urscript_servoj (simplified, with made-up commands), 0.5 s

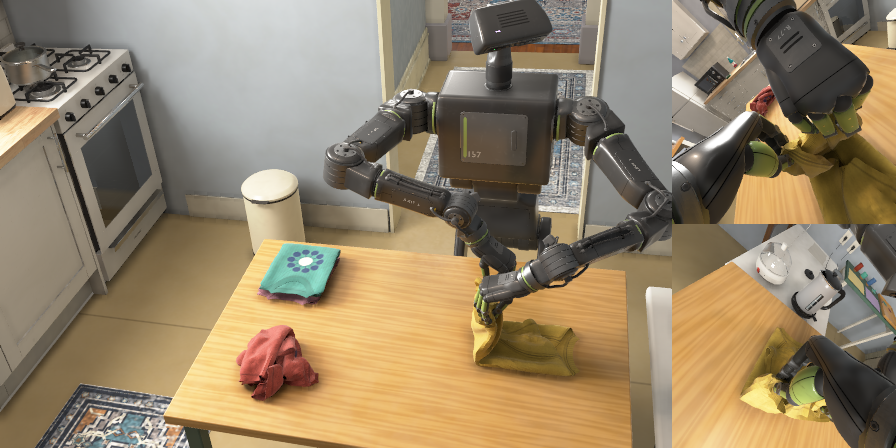R joints 92 21 -102 104 93 -49 -9, 386 43 147, 0 -14 -99, 0 99 -14, 2, tips 13 34 125, 17 51 125, 4 51 125, -12 48 122, -28 49 110. L joints 70 36 -74 85 109 -60 -52, 494 52 149, -1 -17 -99, 0 99 -17, 2, tips 15 -40 125, 21 -58 126, 4 -54 127, -12 -48 121, -28 -50 110. Torso joints 449. Base. Camera 1864 208 1352, -77 -28 -56, -29 95 -9
right: servoj([1.6126, 0.3694, -1.7878, 1.8221, 1.6308, -0.8626, -0.1567])
right: rq_move(250)
right: set_thumb([0.013, 0.034, 0.125])
right: set_index([0.017, 0.051, 0.125])
right: set_middle([0.004, 0.051, 0.125])
right: set_ring([-0.012, 0.048, 0.122])
right: set_little([-0.028, 0.049, 0.110])
left: servoj([1.2143, 0.6227, -1.2895, 1.4880, 1.8983, -1.0480, -0.9035])
left: rq_move(251)
left: set_thumb([0.015, -0.040, 0.125])
left: set_index([0.021, -0.058, 0.126])
left: set_middle([0.004, -0.054, 0.127])
left: set_ring([-0.012, -0.048, 0.121])
left: set_little([-0.028, -0.050, 0.110])
set_torso([0.449])
set_base([0.000, 0.000, 0.0000])

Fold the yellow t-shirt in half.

right: servoj([1.5952, 0.1241, -1.8130, 1.6391, 1.6042, -0.8922, -0.0765])
right: rq_move(255)
right: set_thumb([0.017, 0.060, 0.115])
right: set_index([0.019, 0.036, 0.120])
right: set_middle([0.005, 0.045, 0.123])
right: set_ring([-0.012, 0.047, 0.122])
left: servoj([1.0915, 0.7601, -1.1968, 1.4706, 2.0155, -1.0762, -1.1209])
left: rq_move(255)
left: set_thumb([0.018, -0.064, 0.114])
left: set_index([0.020, -0.046, 0.121])
left: set_middle([0.004, -0.044, 0.122])
set_base([0.000, 0.000, 0.0007])
